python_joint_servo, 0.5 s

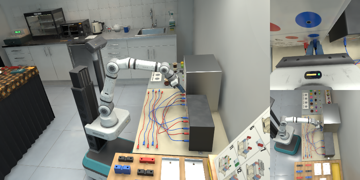R joints -15 14 86 2 46 -3, 668 172 166, 54 17 -82, 30 -95 0, 11. Torso joints 226. Base. Camera 998 -1059 909, -45 75 -49, 88 46 -11
arm.servo_j([-0.267, 0.245, 1.495, 0.032, 0.798, -0.049])
arm.gripper.move(0.011)
torso.move(0.226)
base.move(0.000, 0.000, 0.000)

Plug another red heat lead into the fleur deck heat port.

arm.servo_j([-0.268, 0.235, 1.497, 0.029, 0.811, -0.047])
arm.gripper.move(0.021)
